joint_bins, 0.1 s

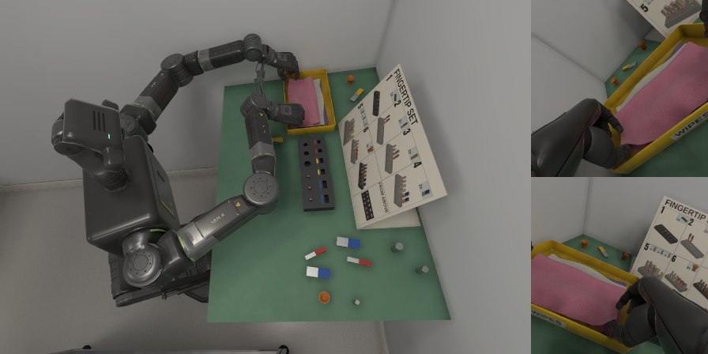R joints 94 -9 -86 68 37 -85 106, 609 155 53, 24 23 -94, 91 -39 13, 12, tips 15 28 124, 15 66 125, 6 44 74, -10 40 66, -22 40 59. L joints 89 52 -74 73 75 -51 -3, 684 353 53, 18 10 -98, -92 38 -13, 11, tips 15 -28 125, 15 -65 126, 6 -43 74, -10 -40 66, -22 -39 59. Torso joints 199. Base. Camera 366 -441 846, 5 46 -89, 92 -38 -14

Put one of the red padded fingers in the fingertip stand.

128 128 129 129 128 128 128 33 128 128 128 128 128 128 128 128 128 128 128 128 128 128 128 129 129 128 129 129 126 126 30 128 128 128 128 128 128 128 128 128 128 128 128 128 128 128 128 128 128 128
